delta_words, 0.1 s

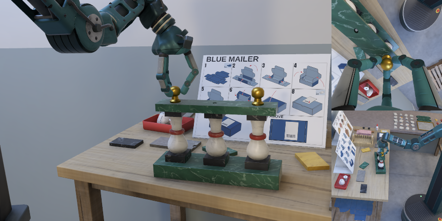R 10 198 954, 2 100 -6, -100 2 8, 28, tips 0 -22 151, 20 11 151, -19 11 151. Base. Camera 428, -2 25 97, 100 6 0

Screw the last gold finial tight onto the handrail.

R near 1 ccw 29 close 2t500501500i498499499m500499500 B500500500
